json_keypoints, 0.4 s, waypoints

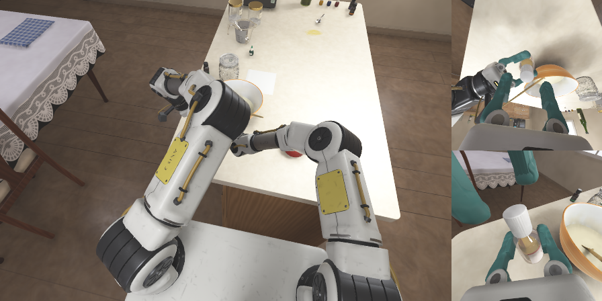R 552 199 115, 55 75 -36, 82 -42 38, 33. L 532 223 188, 25 -34 -91, 91 41 9, 46. Camera 13 16 819, 53 11 -84, 21 -98 0
{"right": {"points": [485.7, 109.5, 158.0, 530.3, 210.7, 104.3, 574.0, 188.2, 124.8]}, "left": {"points": [502.2, 264.5, 296.4, 561.6, 237.1, 190.6, 501.8, 209.8, 184.6]}}

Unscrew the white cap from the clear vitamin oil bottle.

{"right": {"points": [486.2, 110.3, 158.1, 544.4, 204.5, 110.8, 560.8, 196.1, 118.4]}, "left": {"points": [511.2, 254.6, 265.7, 570.3, 226.3, 159.9, 510.5, 198.8, 154.5]}}
